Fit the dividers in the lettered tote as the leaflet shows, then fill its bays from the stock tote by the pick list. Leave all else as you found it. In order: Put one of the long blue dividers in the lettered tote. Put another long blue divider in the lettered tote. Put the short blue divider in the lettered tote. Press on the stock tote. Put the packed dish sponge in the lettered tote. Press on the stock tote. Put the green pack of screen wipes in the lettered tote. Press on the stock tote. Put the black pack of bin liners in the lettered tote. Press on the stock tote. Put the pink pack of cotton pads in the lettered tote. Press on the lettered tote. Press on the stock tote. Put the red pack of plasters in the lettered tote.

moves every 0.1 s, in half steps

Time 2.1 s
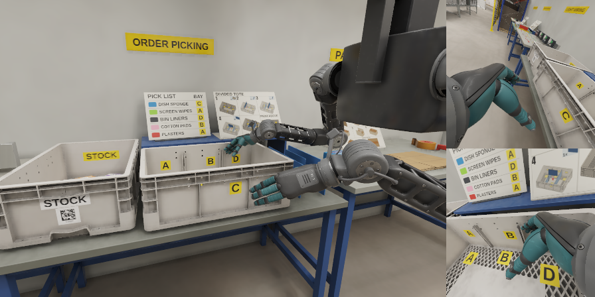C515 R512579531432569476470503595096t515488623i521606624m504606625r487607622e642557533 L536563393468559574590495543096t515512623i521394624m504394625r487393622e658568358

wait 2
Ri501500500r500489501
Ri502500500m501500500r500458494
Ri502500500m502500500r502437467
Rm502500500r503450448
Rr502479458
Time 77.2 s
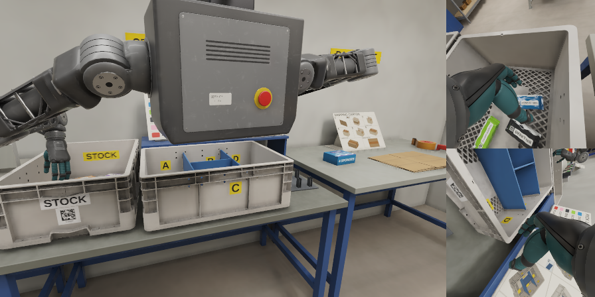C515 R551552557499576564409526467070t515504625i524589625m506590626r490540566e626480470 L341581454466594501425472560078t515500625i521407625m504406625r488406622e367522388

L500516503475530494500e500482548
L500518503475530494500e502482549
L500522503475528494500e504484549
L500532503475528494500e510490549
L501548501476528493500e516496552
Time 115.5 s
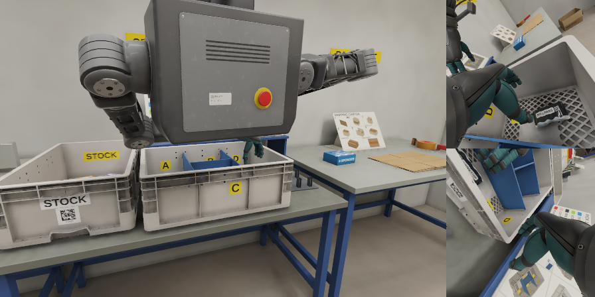C515 R551552557498576565409526467070t515504625i524589625m506590626r490540566e626480470 L537576499507599513423514437078t515499624i521407626m504407625r488406622e430537446

L456420521525488474500
L445426530528488474500
L431434535530488476500
L421444540527488479500
L410456543527488482500
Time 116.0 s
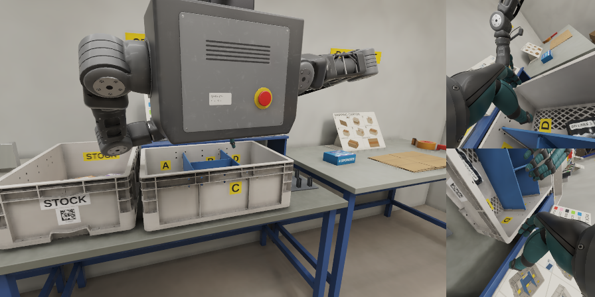C515 R551552557498576564409526467070t515504625i524589625m506590626r490540566e626480470 L522556508525589538436545437078t515499624i521407626m504407625r488406622e413541437

L402468544527488484500
L397480541528486486500
L395488540528486486500
L391498536528486486500
L390502531528486486500
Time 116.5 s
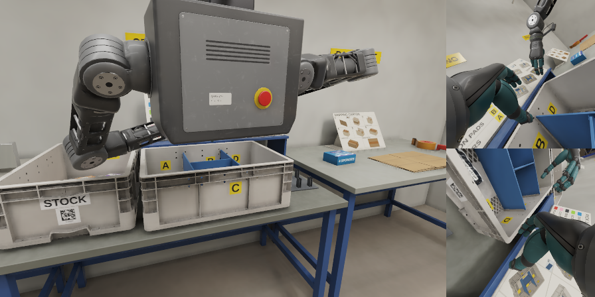C515 R551552557498576564409526467070t515504625i524589625m506590626r490540566e626480470 L496549519530572562451568445078t515499624i521407626m504407625r488406622e399546420

L390506523530486487500
L390506517527484490500
L388508510516482499500
L388504507508480506500
L387500500504478510500
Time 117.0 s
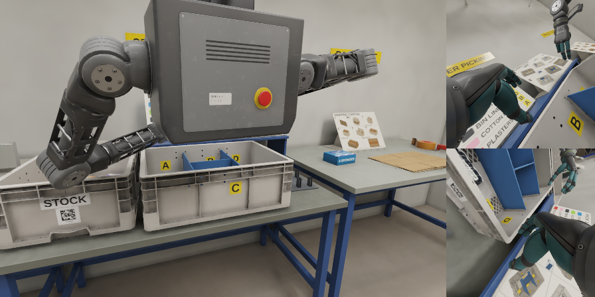C515 R551552557498576564409526467070t515504625i524589625m506590626r490540566e626480470 L463550524521558579462579452078t515499624i521407626m504407625r488406622e394553401

L391502490503478511500
L394502482501478513500
L394500476501478513500
L395498469497478511500
L397500462490480510500
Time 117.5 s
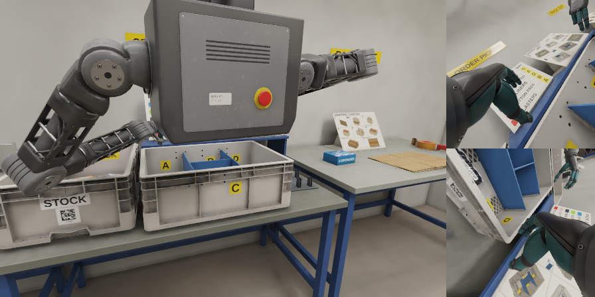C515 R551552557498576564409526467070t515504625i524589625m506590626r490540566e626480470 L434550518499560580464575444078t515499624i521407626m504407625r488406622e387550386

L398498455479480507500
L400496451472480506500
L404496446469482506500
L409498441467482504500e438398458
L412502435467482504500
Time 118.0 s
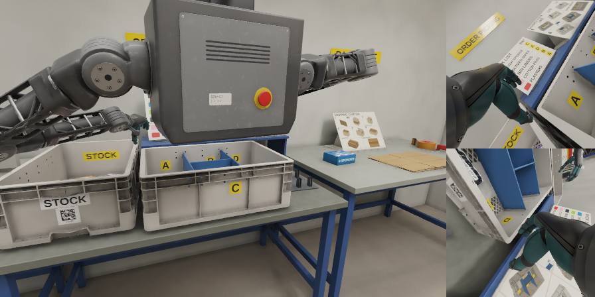C515 R551552557498576564409526467070t515504625i524589625m506590626r490540566e626480470 L408550503484577561472556422078t515499624i521407626m504407625r488406622e371529374

L415508432467482504500
L421518429469484503500
L425528428470486499500
L428540428470486493500
L433552431470486487500
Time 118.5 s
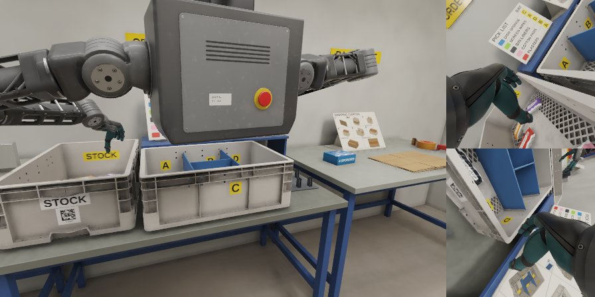C515 R551552557498576564409526467070t515504625i524589625m506590626r490540566e626480470 L387558483479591535485532407078t515499624i521407626m504407625r488406622e365507360

L440568438470486482500
L450580445469486480500
L463590458469486480500
L472596472469486480500
L483604486470486482500
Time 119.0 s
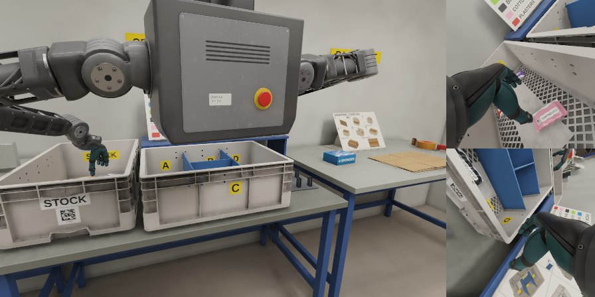C515 R551552557499576564409526467070t515504625i524589625m506590626r490540566e626480470 L377581471494600507501507400078t515499624i521407626m504407625r488406622e365504358

L492606494472488483500
L497606497480492489500
L497598500492496494500
L499578499
L500548500
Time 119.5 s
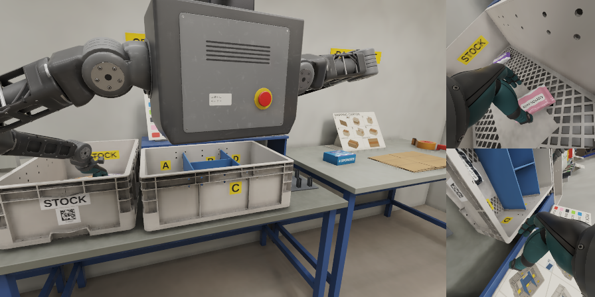C515 R551552557499576564409526467070t515504625i524589625m506590626r490540566e626480470 L376605470501600495506495400078t515499624i521407626m504407625r488406622e367520365

L500522500
L500506500
hold
hold
L501508499
L504518496
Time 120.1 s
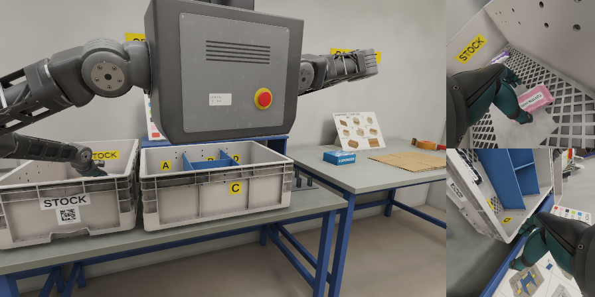C515 R551552557499576564409526467070t515504625i524589625m506590626r490540566e626480470 L376607470501600495506495400078t515499624i521407626m504407625r488406622e368521366

L506534494499502501500
L504544496e504514510
L503538497e504512510
L500524500
L500514500
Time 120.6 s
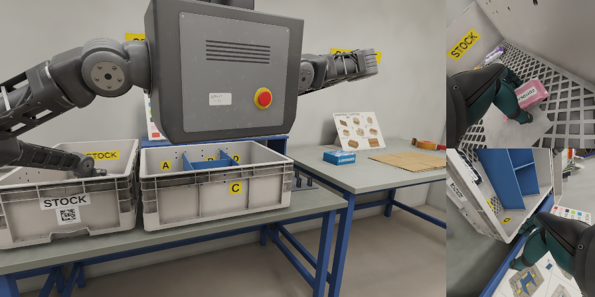C515 R551552557499576565409526467070t515504625i524589625m506590626r490540566e626480470 L377615470500600495505495400077t515499624i521407626m504408625r488406622e369525368

hold
L500510494t500487501i500510500m500512501r500511500
Lt500487501i500511500
Lt500489500i500511500m500512500r500511500
Lt500492499i500511500m500512500r500512500
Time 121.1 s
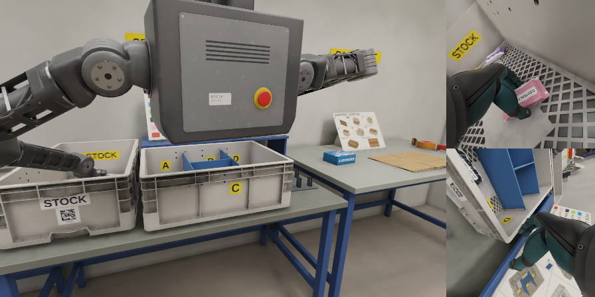C515 R551552557499576565409526467070t515504625i524589625m506590626r490540566e626480470 L377615470500600496505496400056t515488625i521416626m504419625r488417622e369525367

Lt500492499i500511500m500505500r500505500
Lt500498500m500505500r500505500
Lt500497500i500505500r500503499
Lt500496500i500505500
hold
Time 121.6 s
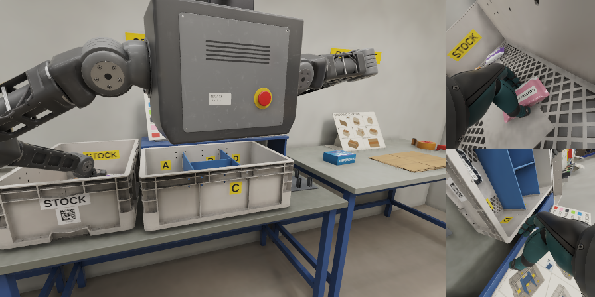C515 R551552557498576565409526467070t515504625i524589625m506590626r490540566e626480470 L377615470500600496505496400046t515484625i521421626m504425626r488425622e369525367

Lt500495499i500505499r500504500
Lt500489498i500508499m500504499r500505500
Lt501485497i500510498m500506498
L503502492i500509499m500506499
L501490493t500488498m500505499r500503500
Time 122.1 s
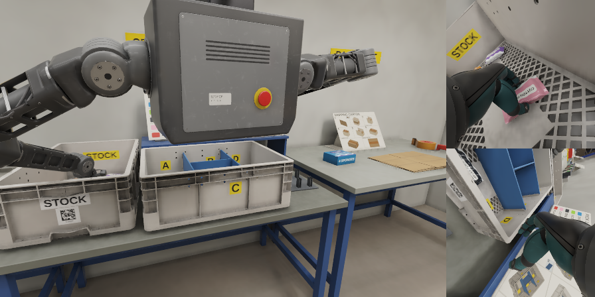C515 R551552557499576565409526467070t515504625i524589625m506590626r490540566e626480470 L377615470500600495505495400034t516476623i521427625m504428625r488429622e369525367

L501468496t500491499i500506500m500505500r500504500
L499444501t499494500i500504500r500504500
L499440501t499496500r500504500
L499452501t499496499r500505500
L500472500t499496499
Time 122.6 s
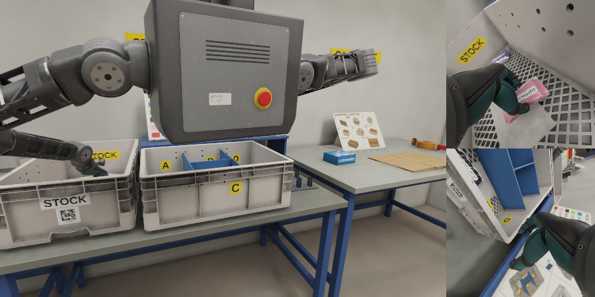C515 R551552557498576564409526467070t515504625i524589625m506590626r490540566e626480470 L377605469500600495505495400034t516478625i521429625m504430625r488432622e367519365

Li500502500
L500498500t499496500
Li500501500
hold
Lt499495499
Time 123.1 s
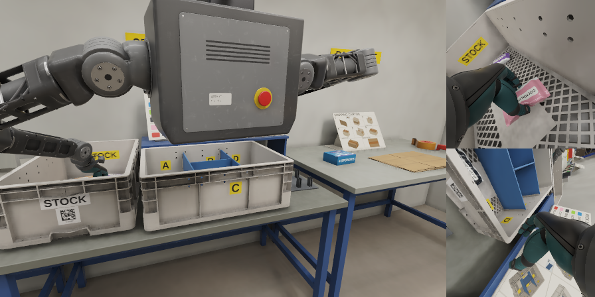C515 R551552557499576564409526467070t515504625i524589625m506590626r490540566e626480470 L377603469500600494505494400037t516482625i521429626m504430625r488434622e367518365

Lm500502500
hold
hold
hold
L500484500
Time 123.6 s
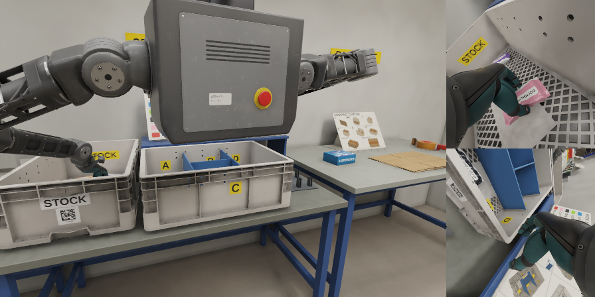C515 R551552557499576564409526467070t515504625i524589625m506590626r490540566e626480470 L377603469500600494505494400038t515482625i521428626m503430626r488434622e367518365

L500466500500498500500
L499434501499496499500
L500408503499496499500
L499392501497496500500
L500388503497496500500
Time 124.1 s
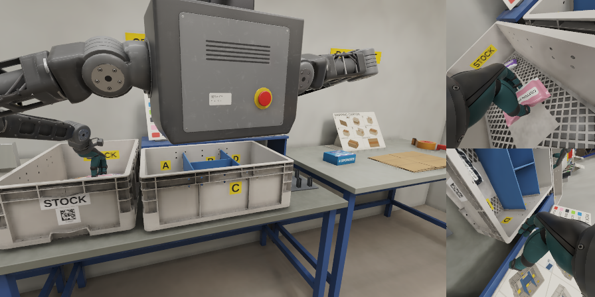C515 R551552557498576564409526467070t515504625i524589625m506590626r490540566e626480470 L377584469501600494508493401038t515482625i521428626m503430626r488434622e365509362

L506388506496496499500
L514392514497494497500
L534408534499494499500
L555428552497496500500
L575456566496496499500
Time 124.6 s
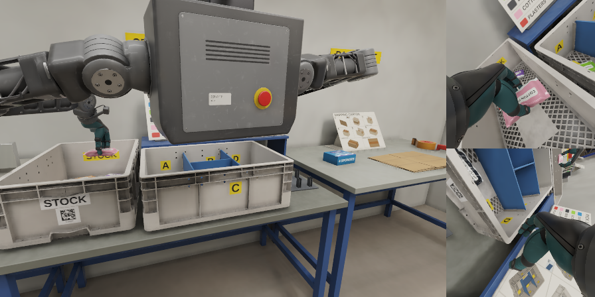C515 R551552557499576564409526467070t515504625i524589625m506590626r490540566e626480470 L384559475502600491512491401038t515483625i521428626m503430626r488434622e364508367

L584480572497494500500e509564602
L591496571497494500500e517558607
L592498569497496500500
L593500565499496499500
L596502562499494499500
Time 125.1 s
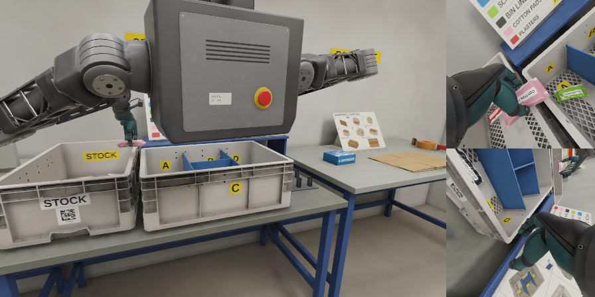C515 R551552557499576565409526467070t515504625i524589625m506590626r490540566e626480470 L407556493503599489517488402038t515482625i521428626m503430626r488434622e369523395

L599502556497494500500
L602500554499496501500
L602500551500496500500
L603500546499494499500e558512589
L605500542497494500500e561504586
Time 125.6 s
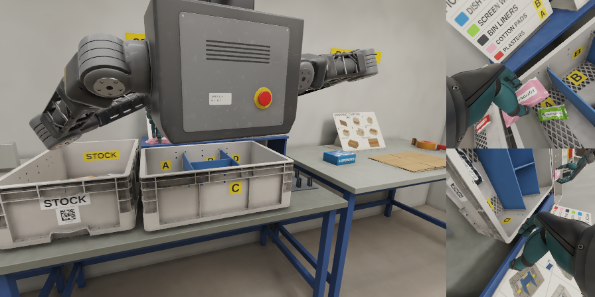C515 R551552557499576564409526467070t515504625i524589625m506590626r490540566e626480470 L434556507504599487522486403038t515482625i521428626m503430626r488434622e383530420

L608498539497496500500
L609500535499496499500
L610500531499496499500
L610504525497496500500
L609510524499494501500
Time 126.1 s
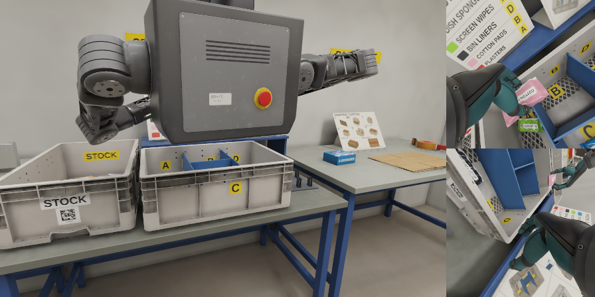C515 R551552557499576564409526467070t515504625i524589625m506590626r490540566e626480470 L460556515505599484525484405038t515482625i521428626m503430626r488434622e403531439

L599536520500494500500
L585562514499496499500e565514523
L557588506497496500500e544522504
L528602503497494500500e528530489
L508614500e516538479
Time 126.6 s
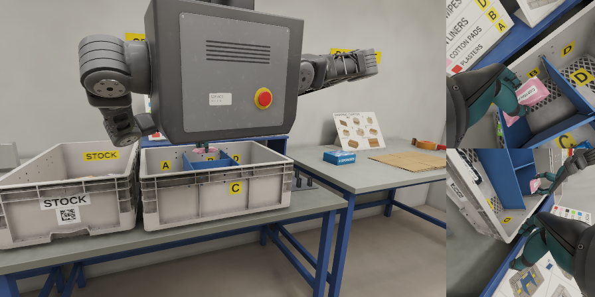C515 R551552557499576564409526467070t515504625i524589625m506590626r490540566e626480470 L481571519505598482530481406038t515482625i521428626m503430626r488434622e418535444

L501614499e513536476
L499614499e513534476
L500612500e517530480
L501604499e520528483
L500590497e520522486
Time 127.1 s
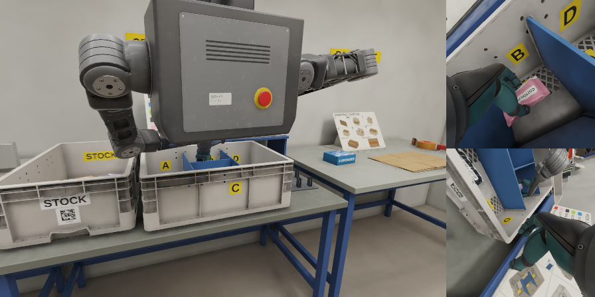C515 R551552557499576564409526467070t515504625i524589625m506590626r490540566e626480470 L482603519506598481531481407038t515482625i521428626m503430626r488434622e423544439

L500564500e516514490
L500542500i500501500m501501500e511510494
L500518500t499500500i500496500m501496500r500495500
L500508500t500508500i500487500m500486500r500487501
Lt500514500i500483500m500482500r500482500
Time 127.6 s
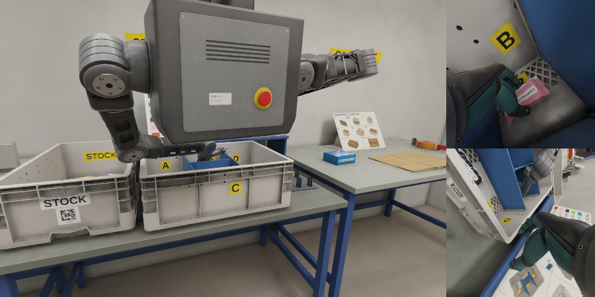C515 R551552557499576564409526467070t515504625i524589625m506590626r490540566e626480470 L482613519506598482531481407044t515484625i521425626m504427626r488430623e425546437

Lt500513499i500485499m500483499r500485500
Lt500508499m500491499r500486498
Lm500494499r500492499
Li500499500
Li500501500
